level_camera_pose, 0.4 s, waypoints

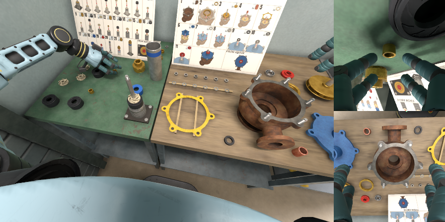R 365 169 211, 0 100 0, -98 0 21, 112, tips 19 -66 131, 19 66 131, -19 66 131, -19 -66 131. L -249 433 522, 57 77 30, -47 0 88, 35, tips 19 26 131, 19 -25 131, -19 -26 131, -19 27 131. Base. Camera 1290, 0 85 53, 100 0 0
R591542303500600500402500521112t500500500i500500500m500500500r500500500 L438608381557577530453500588035t500500500i500500500m500500500r500500500 B500500500

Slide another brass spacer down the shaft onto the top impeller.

L438610381557577530453500588031t500497501i500502500m500503500r500497500
